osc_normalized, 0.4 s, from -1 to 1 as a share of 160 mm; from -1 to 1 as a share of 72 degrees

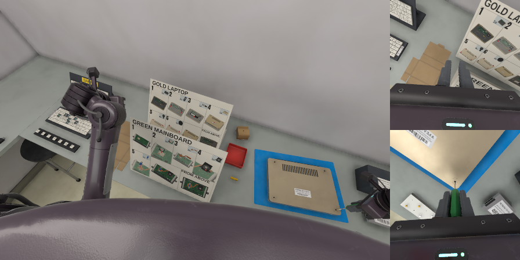R 257 -594 121, 0 0 -100, 58 -82 0, 18. L 494 330 330, 56 6 -83, 10 -99 0, 14. Base. Camera 122 5 813, 52 5 -85, 9 -100 0

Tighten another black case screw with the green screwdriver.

[0.000, -0.001, -0.005, 0.001, 0.000, -0.408, 1.00, 0.000, 0.000, 0.000, 0.000, 0.000, 0.000, 0.74, 0.000, 0.000, 0.000]
